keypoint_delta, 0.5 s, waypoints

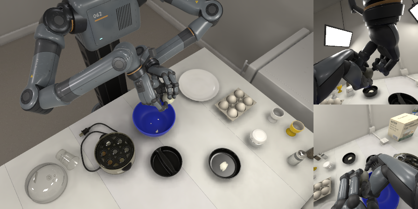R 37 694 486, 67 72 21, -3 30 -95, 19, tips 17 21 108, 26 69 109, 6 44 67, -13 41 60. L 43 693 494, 26 51 -82, -57 77 29, 35, tips 16 -20 123, 26 -70 124, 6 -72 124, -14 -42 57. Camera 898, 1 83 55, 100 -1 0

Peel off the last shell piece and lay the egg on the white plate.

R499499500500503493501499505t500504499i500497499m500500500r500500500 L500499500508489496491512504t501486498i501504500m499508498r500501500
